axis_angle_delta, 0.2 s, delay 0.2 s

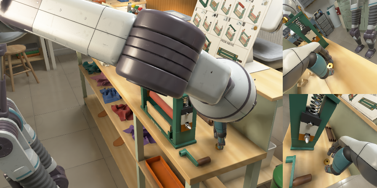R 632 -337 42, 0 -1 -100, 56 83 0, 40, tips 21 27 153, 33 88 154, 9 89 154. L 570 202 18, 0 0 -100, 33 94 0, 19, tips 21 -38 153, 34 -77 155, 9 -76 154. Base. Camera 77 -1001 672, 32 82 -47, 92 -38 -4

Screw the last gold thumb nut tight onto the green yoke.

right position: 0.0 0.1 -1.4; gripper: 3.8; thumb: 0.0 0.2 0.0; index: 0.0 -0.1 0.0; middle: 0.0 -0.1 0.0
left position: -0.6 -1.1 5.6; rotation: 0.00 0.30 -0.95 0.5; gripper: 0.4; thumb: 0.1 -1.0 -0.2; index: -0.1 0.6 -0.2; middle: 0.0 0.3 -0.1
base: 0.0 0.0 0.0
